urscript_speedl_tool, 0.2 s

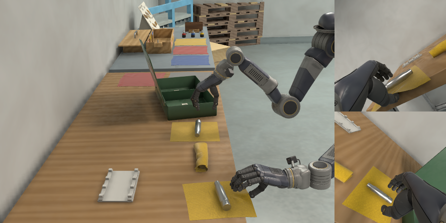R 137 590 1461, 1 100 0, -100 1 6, 50, tips 15 14 124, 21 79 126, 4 79 125, -12 80 122, -28 81 109. L 198 674 984, -76 64 -4, 64 76 3, 45, tips 15 -17 125, 21 -77 126, 4 -77 125, -13 -78 122, -28 -80 109. Base. Camera 1542, -1 38 92, 100 4 0

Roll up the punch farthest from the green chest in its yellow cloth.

speedl(in_tool([0.000, 0.000, 0.000, 0.00, 0.00, 0.00]), a=5) # right
rq_move(122) # right
set_thumb([0.000, 0.000, 0.000]) # right
set_index([0.000, 0.000, 0.000]) # right
set_middle([0.000, 0.000, 0.000]) # right
set_ring([0.000, 0.000, 0.000]) # right
set_little([0.000, 0.000, 0.000]) # right
speedl(in_tool([0.002, -0.004, -0.002, 0.00, 0.00, 0.00]), a=5) # left
rq_move(135) # left
set_thumb([0.000, 0.000, 0.000]) # left
set_index([0.000, 0.000, 0.000]) # left
set_middle([0.000, 0.000, 0.000]) # left
set_ring([0.000, 0.000, 0.000]) # left
set_little([0.000, 0.000, 0.000]) # left
set_base([0.000, 0.000, 0.00])
